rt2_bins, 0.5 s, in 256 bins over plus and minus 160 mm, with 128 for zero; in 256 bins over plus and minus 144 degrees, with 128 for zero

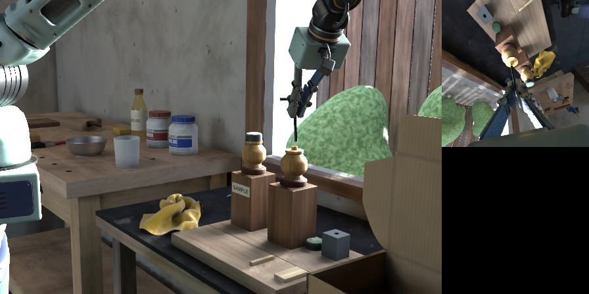R 632 -1 1128, 6 56 -82, -99 10 0, 6. Base. Camera 37 -978 1260, 39 90 -19, 92 -39 1

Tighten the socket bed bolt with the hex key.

0 126 124 125 128 128 128 254 128 128 128
